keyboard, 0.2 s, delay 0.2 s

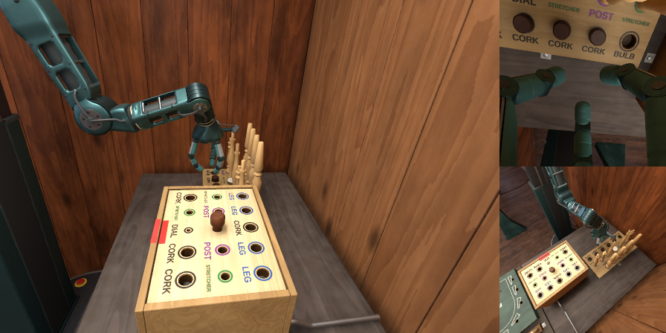R -103 382 765, 6 100 -3, -17 -2 -98, 41, tips 0 -29 152, 25 14 153, -25 14 152. Base. Camera 557, 3 44 90, 100 -8 0

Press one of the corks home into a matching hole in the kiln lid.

> d5 f39 w35 i1 q1 j2
